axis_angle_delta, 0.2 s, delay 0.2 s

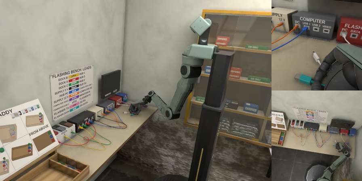R 584 -122 -3, -3 50 -87, 100 7 0, 0, tips 24 45 128, 26 63 131, 8 53 78, -13 50 70. Base. Camera -286 1391 817, 47 -83 -31, -85 -51 7

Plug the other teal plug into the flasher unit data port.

position: 0.0 0.1 -0.3; rotation: 0.81 0.49 -0.33 0.1; gripper: 0.1; thumb: -0.1 0.5 -0.2; index: 0.1 -0.5 -0.3; middle: 0.0 0.1 -0.2; ring: 0.0 0.2 -0.2
base: 0.0 0.0 0.0
